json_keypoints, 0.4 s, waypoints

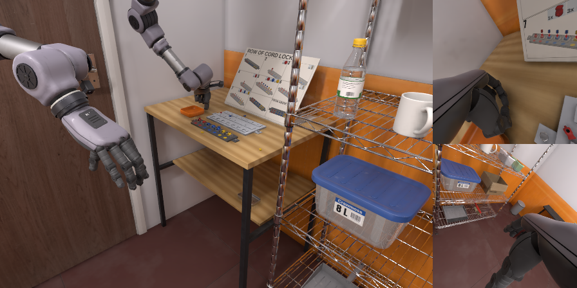R 167 -271 969, 0 0 -100, 100 0 0, 96, tips 15 -12 123, 26 105 124, 5 106 125, -16 106 122, -40 102 103. L 28 546 805, 0 1 -100, 42 -91 -1, 0, tips 16 -38 108, 21 -51 110, 5 -44 68, -11 -40 60, -27 -38 55. Base. Camera 524 -649 1273, -31 83 -45, 94 34 -1
{"right": {"points": [166.8, -270.5, 1089.2, 108.7, -270.5, 969.2, 224.7, -270.5, 969.1], "thumb": [15.0, -12.1, 123.1], "index": [25.9, 105.4, 124.4], "middle": [5.0, 106.4, 125.3], "ring": [-16.1, 106.2, 121.7], "little": [-39.7, 102.0, 103.2]}, "left": {"points": [27.5, 545.4, 925.0, 32.0, 537.4, 804.9, 23.6, 555.5, 805.1], "thumb": [15.9, -37.7, 108.2], "index": [21.2, -51.3, 109.7], "middle": [5.0, -43.7, 68.0], "ring": [-11.5, -40.4, 60.5], "little": [-27.2, -37.8, 54.9]}, "base": [0.0, 0.0, 0.000]}

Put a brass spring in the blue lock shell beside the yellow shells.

{"right": {"points": [166.4, -271.4, 1088.9, 108.7, -270.5, 968.8, 224.7, -270.6, 969.1], "thumb": [15.0, -12.0, 123.1], "ring": [-16.1, 106.2, 121.8]}, "left": {"points": [30.9, 541.2, 943.5, 35.1, 533.0, 823.4, 27.5, 551.5, 823.5], "thumb": [16.5, -41.7, 106.3], "index": [21.3, -47.6, 107.6], "middle": [5.0, -43.7, 66.8], "ring": [-11.4, -41.2, 59.7], "little": [-27.1, -38.6, 54.2]}}
